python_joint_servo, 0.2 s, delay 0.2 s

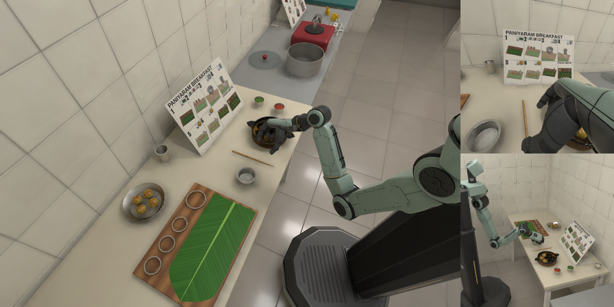R joints 64 12 122 28 -96 15, 428 -381 123, 40 27 -88, 56 -83 -1, 47, tips 20 10 149, 20 101 150, 8 52 90, -14 49 80. Torso joints 580. Base. Camera 536 288 950, 5 -60 -80, -100 -2 -4
arm.servo_j([1.111, 0.207, 2.137, 0.482, -1.675, 0.262])
arm.gripper.move(0.047)
arm.move_thumb(0.020, 0.010, 0.149)
arm.move_index(0.020, 0.101, 0.150)
arm.move_middle(0.008, 0.052, 0.090)
arm.move_ring(-0.014, 0.049, 0.080)
torso.move(0.580)
base.move(0.000, 0.000, 0.000)

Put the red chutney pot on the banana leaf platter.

arm.servo_j([1.272, 0.259, 1.959, 0.539, -1.520, 0.291])
